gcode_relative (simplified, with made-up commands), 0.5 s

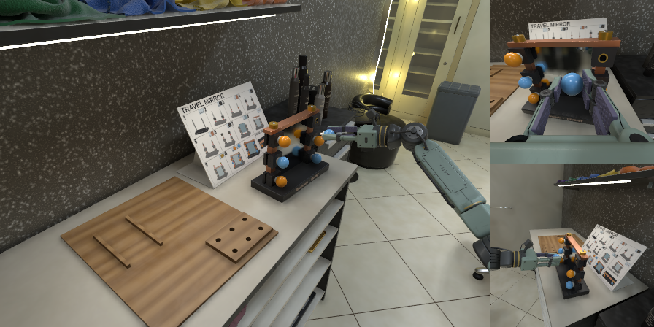R 757 -547 190, 97 8 -21, 7 -100 -7, 35. Base. Camera 445 393 625, 50 -71 -50, -81 -58 1

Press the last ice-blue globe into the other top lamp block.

G91 G1 X27.5 Y-53.3 Z9.6 A-3.3 B-6.7 C-10.0 S24.8
